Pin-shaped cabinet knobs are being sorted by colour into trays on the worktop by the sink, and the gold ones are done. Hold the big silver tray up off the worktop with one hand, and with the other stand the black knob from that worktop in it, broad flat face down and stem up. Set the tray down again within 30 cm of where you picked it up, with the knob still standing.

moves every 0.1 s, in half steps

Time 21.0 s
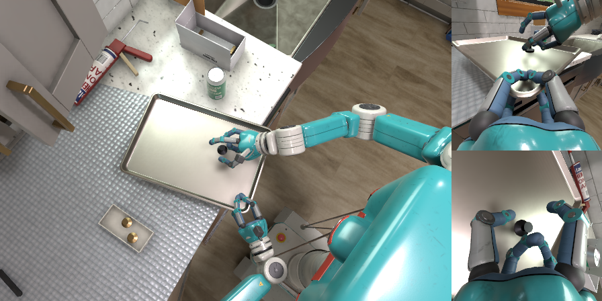C572 R504746330421560509511500599047t500467623i548500623m500528623r517500584e608738349 L514748295460495591565428525007t500507622i503500621m500487622r486500622e486730197

hold
hold
hold
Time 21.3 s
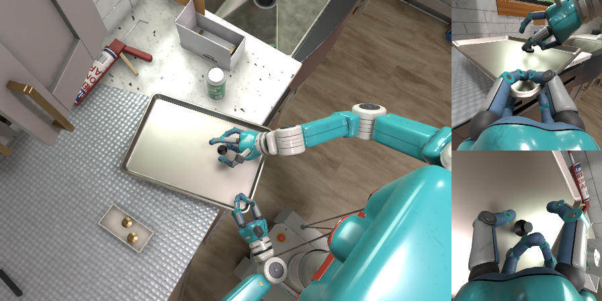C572 R504746330421560509511500599049t500468623i548500623m500531624r517500584e608738349 L514748295460495591565428525007t500507622i503500621m500487622r486500622e486730197

R509488497 L500498500
R518480499 L498504500
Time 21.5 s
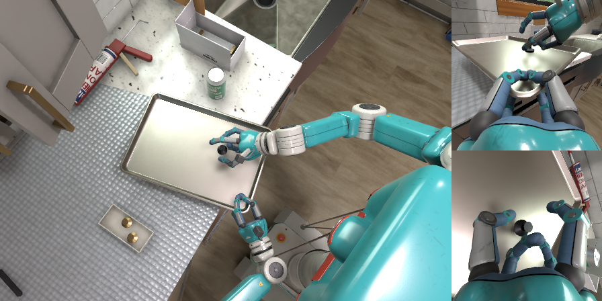C572 R504745330421560509511500599049t500468623i548500623m500531624r517500584e608738350 L514748295460495591565428525007t500507622i503500621m500487622r486500622e486730197

R535474508 L498516500
R552472517 L498526500507498505500
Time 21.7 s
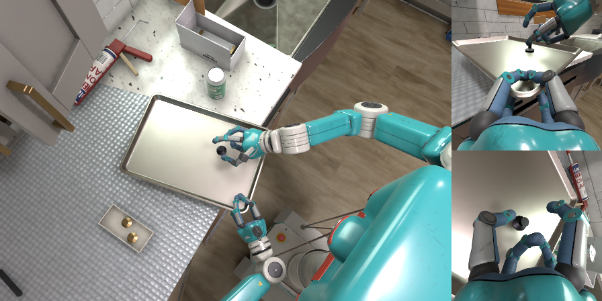C572 R508742331421560509511500599049t500468623i548500623m500531624r517500584e610737351 L514750295460495591565428525007t500507622i503500621m500487622r486500622e487731197

R570472530 L498532500
R582474541 L500534500
